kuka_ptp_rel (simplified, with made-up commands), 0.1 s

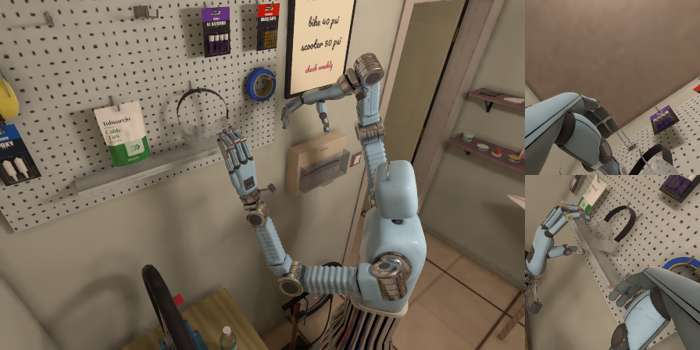R joints 157 43 -72 45 -86 115 -142, 363 -50 911, 0 0 -100, 100 0 0, 108, tips 16 23 126, 25 155 127, 7 155 127, -11 156 122, -28 156 103. L joints 68 9 11 93 -7 0 48, 570 100 902, 74 -56 38, 18 -39 -90, 86, tips 16 -38 127, 24 -140 128, 6 -140 127, -11 -141 122, -28 -144 106. Torso joints 549. Camera 290 838 1327, 20 -80 -57, -97 -24 0

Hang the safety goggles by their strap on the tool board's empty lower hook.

R: PTP_REL {A1 0.01, A2 -0.05, A3 -0.01, A4 -0.04, A5 -0.01, A6 0.00, A7 0.00}
L: PTP_REL {A1 -1.09, A2 1.54, A3 -0.13, A4 2.75, A5 0.94, A6 -2.00, A7 0.77}
L: GRIP(85.8)
